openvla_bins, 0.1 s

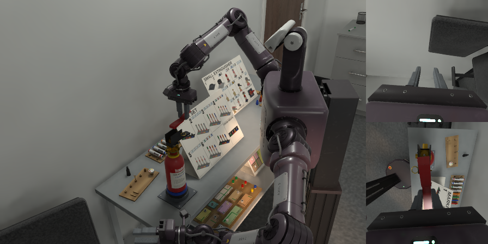R 2 -28 1354, 6 84 54, -84 -24 48, 21. L -144 363 1038, -100 2 7, 5 85 52, 32. Base. Camera 1084, -7 -84 -54

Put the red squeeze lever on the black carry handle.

127 132 125 128 132 131 0 128 128 128 128 128 128 75 128 128 128
